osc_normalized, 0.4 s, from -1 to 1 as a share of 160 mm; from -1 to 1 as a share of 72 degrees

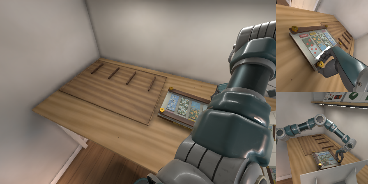R 136 -654 67, -1 1 -100, 66 75 0, 18, tips 15 30 124, 24 62 125, 6 64 125, -10 40 59, -21 40 53. Base. Head -38 46. Camera 113 -56 558, 55 -42 -72, -61 -79 0

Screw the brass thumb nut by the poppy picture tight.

[0.004, 0.001, 0.002, -0.004, 0.000, -0.707, 0.94, 0.000, 0.000, 0.000, 0.000, 0.000, 0.000, 0.000, 0.000, 0.000, -0.005, 0.007, -0.015, -0.001, 0.003, -0.009, 0.000, 0.000, 0.000, 0.000, 0.000]
